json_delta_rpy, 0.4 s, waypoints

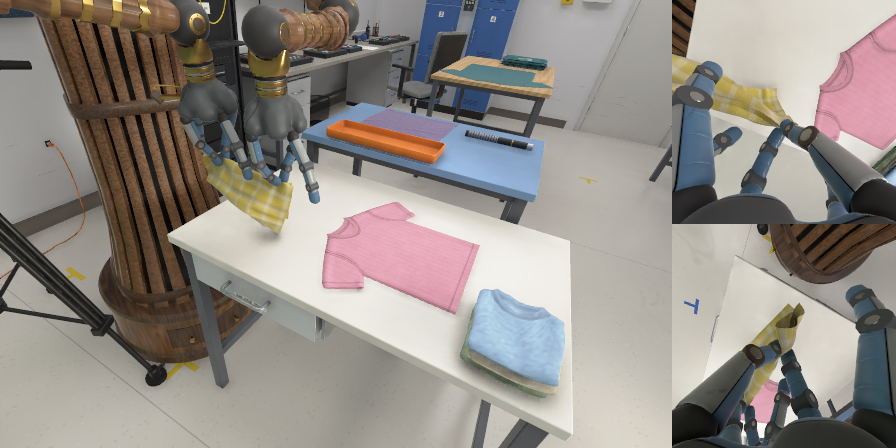R 425 69 880, -1 12 -99, -9 99 12, 0, tips 0 -12 183, 116 0 177, 2 4 181, -116 0 177. L 586 137 878, 0 7 -100, -9 99 7, 0, tips 0 5 181, 115 0 177, 0 -12 180, -115 0 177. Base. Camera 1191 -205 1231, -63 53 -57, 61 79 6

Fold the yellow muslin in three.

{"right": {"position": {"x": -13.1, "y": 30.8, "z": 26.2}, "rotation": {"roll": -3.1, "pitch": -0.3, "yaw": 0.1}, "thumb": {"thumb_x": 0.0, "thumb_y": 36.0, "thumb_z": -24.3}, "index": {"index_x": 0.1, "index_y": 0.0, "index_z": -0.1}, "middle": {"middle_x": -2.2, "middle_y": -43.1, "middle_z": -32.0}, "ring": {"ring_x": 0.3, "ring_y": 0.0, "ring_z": 0.1}}, "left": {"position": {"x": -11.2, "y": 30.3, "z": 25.9}, "rotation": {"roll": -1.9, "pitch": 0.2, "yaw": -0.1}, "thumb": {"thumb_x": 0.0, "thumb_y": -30.5, "thumb_z": -20.9}, "index": {"index_x": 0.8, "index_y": 0.0, "index_z": -0.3}, "middle": {"middle_x": 0.2, "middle_y": 39.6, "middle_z": -30.4}, "ring": {"ring_x": -0.1, "ring_y": 0.0, "ring_z": -0.1}}, "base": {"forward": 0.1, "left": 0.0, "turn_left": 0.0}}
